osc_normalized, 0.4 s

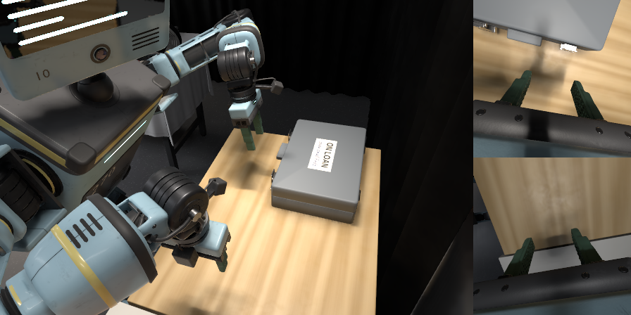R 456 -192 138, 0 19 -98, 100 1 0, 61. L 440 185 152, 20 0 -98, -1 -100 0, 65. Base. Camera 661 -493 667, -30 72 -63, 94 33 -7

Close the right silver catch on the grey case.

[0.000, 0.000, 0.000, 0.000, 0.000, 0.000, -0.10, -0.030, 0.059, 0.102, 0.002, 0.043, -0.001, -0.26, 0.000, 0.000, 0.000]
